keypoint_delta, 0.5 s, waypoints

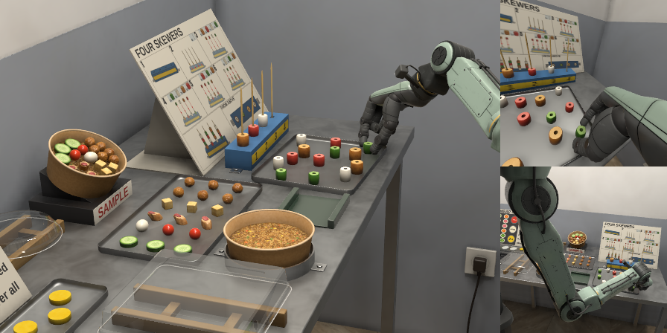R 248 645 1704, -39 91 -16, -37 0 93, 14, tips 19 32 148, 21 79 150, 8 52 90, -13 49 80. Base. Camera 672, -1 38 93, 100 2 0

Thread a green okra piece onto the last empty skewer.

R501501500497500507503500492t500504501i501492500m500500500r500500500
